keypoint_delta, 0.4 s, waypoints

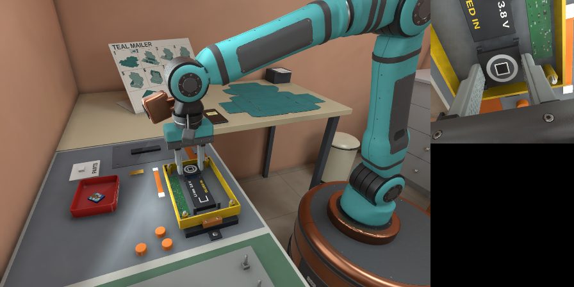R -57 352 500, 1 100 0, -94 1 -34, 43. Base. Camera 395, 1 49 87, 100 -2 0

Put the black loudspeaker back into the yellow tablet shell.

R500507500490500496509500503
